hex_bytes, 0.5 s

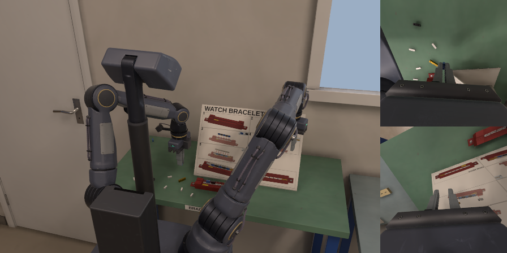R 349 706 1155, 0 100 0, -85 0 53, 23. L -66 815 1236, 0 100 0, 44 0 90, 5. Base. Camera 887, -2 47 88, 100 3 0

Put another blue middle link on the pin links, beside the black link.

7FE7FB802800800800CB027574D8008077F56A5FF1800800800
